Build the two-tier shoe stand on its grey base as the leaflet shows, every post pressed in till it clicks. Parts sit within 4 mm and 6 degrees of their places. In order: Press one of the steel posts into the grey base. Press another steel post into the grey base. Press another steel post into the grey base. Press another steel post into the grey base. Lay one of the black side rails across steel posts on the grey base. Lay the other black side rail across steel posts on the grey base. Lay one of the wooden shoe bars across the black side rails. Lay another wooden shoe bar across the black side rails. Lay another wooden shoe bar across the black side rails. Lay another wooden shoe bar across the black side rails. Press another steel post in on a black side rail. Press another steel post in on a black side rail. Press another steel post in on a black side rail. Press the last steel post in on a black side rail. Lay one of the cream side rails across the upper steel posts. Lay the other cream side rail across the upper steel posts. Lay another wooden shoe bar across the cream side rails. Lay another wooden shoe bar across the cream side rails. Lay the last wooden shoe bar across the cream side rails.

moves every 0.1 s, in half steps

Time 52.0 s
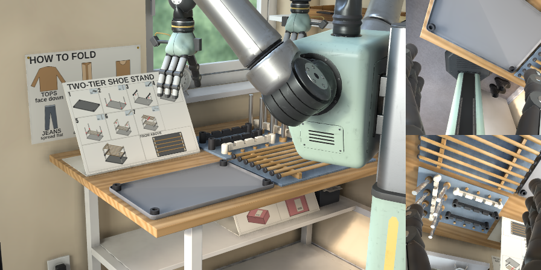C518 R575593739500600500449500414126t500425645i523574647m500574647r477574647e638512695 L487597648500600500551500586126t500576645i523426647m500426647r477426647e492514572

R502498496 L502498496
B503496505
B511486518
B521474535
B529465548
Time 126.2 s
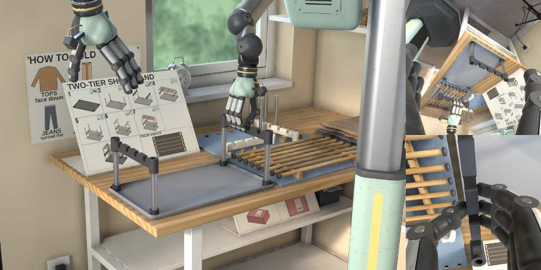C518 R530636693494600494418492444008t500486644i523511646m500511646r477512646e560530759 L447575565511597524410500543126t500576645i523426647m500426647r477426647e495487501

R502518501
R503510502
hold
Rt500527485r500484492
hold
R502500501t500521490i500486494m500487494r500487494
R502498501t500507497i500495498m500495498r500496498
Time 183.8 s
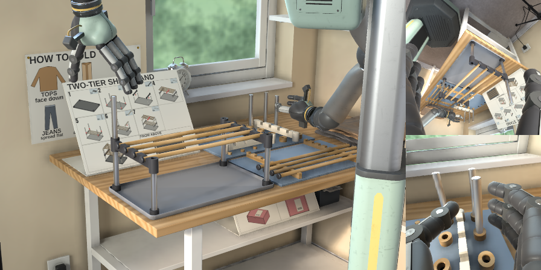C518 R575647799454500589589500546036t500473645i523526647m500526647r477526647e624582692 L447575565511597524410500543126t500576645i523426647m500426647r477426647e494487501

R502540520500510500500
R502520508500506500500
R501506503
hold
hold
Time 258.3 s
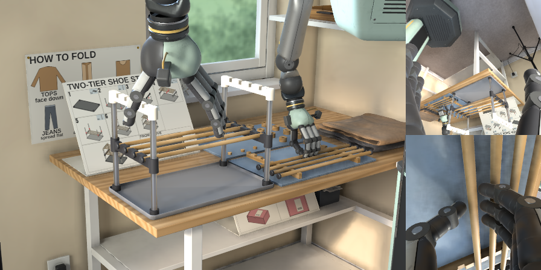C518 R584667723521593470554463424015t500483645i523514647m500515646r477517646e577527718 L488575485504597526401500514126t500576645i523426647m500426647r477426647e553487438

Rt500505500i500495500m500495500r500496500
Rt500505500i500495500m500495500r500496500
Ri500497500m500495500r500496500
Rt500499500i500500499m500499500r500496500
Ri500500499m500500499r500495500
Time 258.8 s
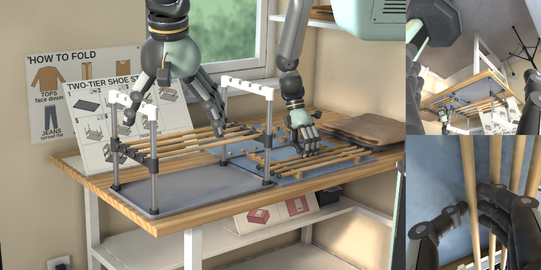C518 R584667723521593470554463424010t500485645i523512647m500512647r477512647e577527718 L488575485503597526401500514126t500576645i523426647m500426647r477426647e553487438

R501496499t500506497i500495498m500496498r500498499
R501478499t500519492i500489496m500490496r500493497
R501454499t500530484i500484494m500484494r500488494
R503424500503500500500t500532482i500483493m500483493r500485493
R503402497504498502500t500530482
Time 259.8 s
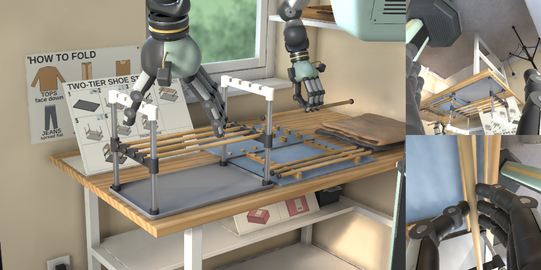C518 R585625722520595475557468424005t500488644i523510647m500511646r477511646e599493719 L488575485503597526401500514126t500576645i523426647m500426647r477426647e553487438

R503388495501498501500
R502390496501498501500
R504388496501498501500
R503390495501496501500
R500390494501496501500e541438458
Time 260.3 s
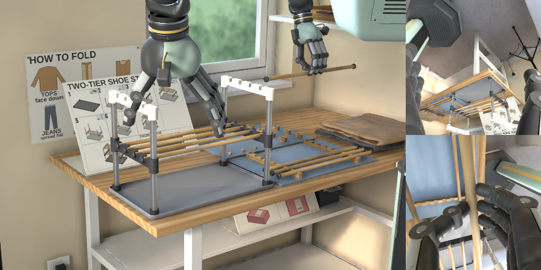C518 R585595720519596478560471425005t500488644i523510647m500511646r477511646e612472710 L488575485504597526401500514126t500576645i523426647m500426647r477426647e553487438

R490396485
R473406476499498499500
R448432460497496494500
R424460448495496491500
R409482440492496488500e429518537
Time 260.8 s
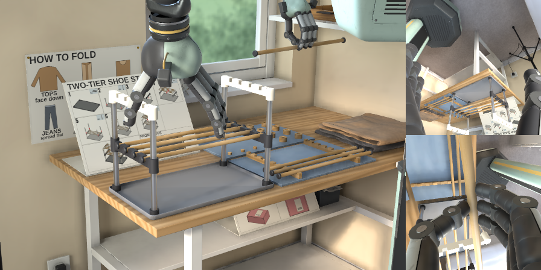C518 R572576711524595478561468428005t500488644i523510647m500511646r477511646e613464706 L488575485503597526401500514126t500576645i523426647m500426647r477426647e552487438

R407496438492496488500e410522537
R411506437491496490500e402520531
R413510436492496491500e392520524
R414510434495498491500t500528484r500484493e393524518
R416512433496500493500e408546520
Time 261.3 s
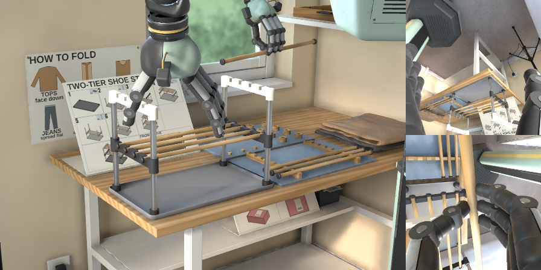C518 R547578694534590473559457432005t500488644i523510647m500511646r477511646e586469714 L488575485503597526401500514126t500576645i523426647m500426647r477426647e553487438

R430512442497500497500e432558520
R443510454
R448508460500500500500e449532506
R446510454500502500500e427496485
R437512444501504501500e411468467
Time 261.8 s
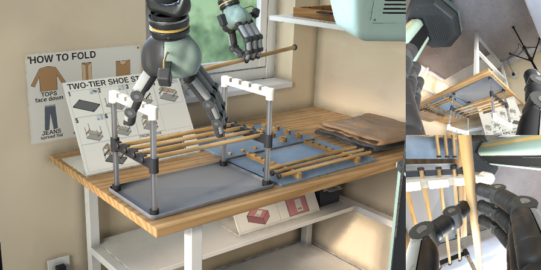C518 R530582681536589473558456432005t500488644i523510647m500511646r477511646e569478715 L489575485503597526401500514126t500576645i523426647m500426647r477426647e553487438

R429516432505504506500e409470461
R425518425508506509500
R426522424511508512500
R429526421513510515500
R437528420514510519500
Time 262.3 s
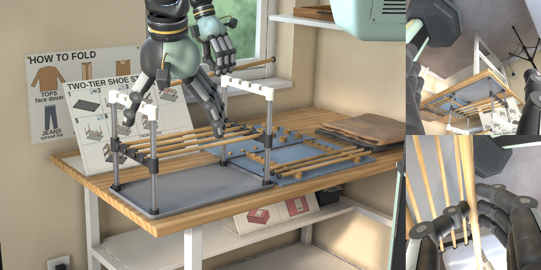C518 R509589661527594480557468424005t500488644i523510647m500511646r477511646e546474705 L488575485504597526401500514126t500576645i523426647m500426647r477426647e553487438

R445532420513510523500
R461532433510508523500
R485526457507504520500
R500516479503502516500
R505506493
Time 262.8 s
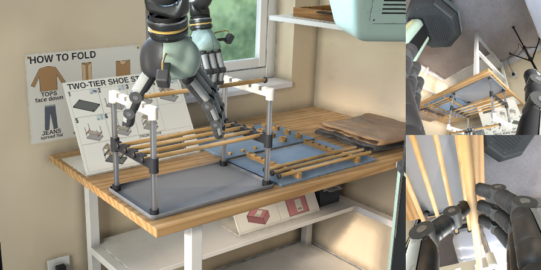C518 R502596648510599487557483419005t500488644i523510647m500511646r477511646e535475698 L488575485504597526401500514126t500576645i523426647m500426647r477426647e553487438

hold
hold
Ri500481491m500481491
R501504501
R501516501500502500500
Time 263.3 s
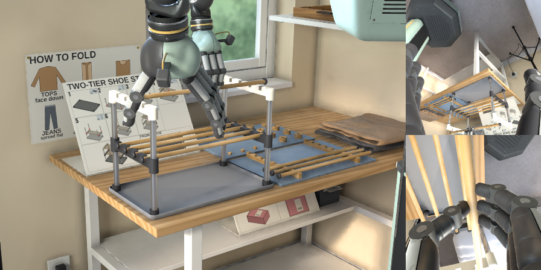C518 R502597648510599486557483419005t500488644i523510647m500511646r477511646e535475699 L488575485504597526401500514126t500576645i523426647m500426647r477426647e553487438

R503524503
R503524503
R501520501
hold
hold
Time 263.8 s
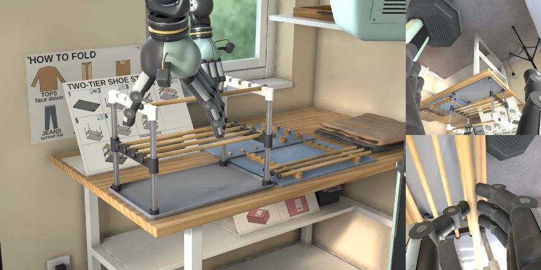C518 R502602648510599486556483419005t500488644i523510647m500511646r477511646e533478698 L488575485503597526401500514126t500576645i523426647m500426647r477426647e553487438

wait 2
Rt500523488i500485493m500485493r500487494
R501498501t500509496i500494498m500494498r500495498
Rt500499500i500501500m500501500r500501500
hold
Ri500501500m500501500r500501500
R503496503t500500499r500501500
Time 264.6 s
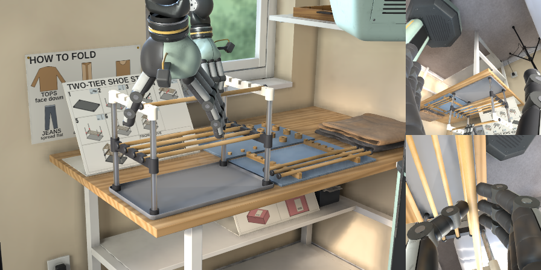C518 R502602648510599486556483419010t500485645i523512647m500513647r477513647e533478698 L488575485504597526401500514126t500576645i523426647m500426647r477426647e553487438

R501484504t500498500i500502500m500502500r500502500
R503470506t500493500i500508500m500507500r500506500
R521470511504502504500t500489500i500512499m500511499r500509500
R544476519508506506500t500492500i500509500m500509500
R566478541508506503500m500505500
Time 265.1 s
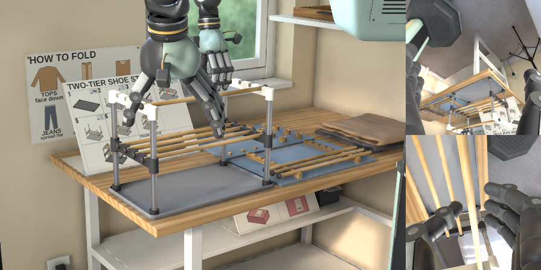C518 R508595652507599490554488417028t500477645i523522647m500522646r477521647e539475702 L488575485504597526401500514126t500576645i523426647m500426647r477426647e553487438

R574478562504504499500i500501500
R573480579498500491500e604528563
R567482587494498484500
R563484591490498480500
R560486588488496478500e579526529
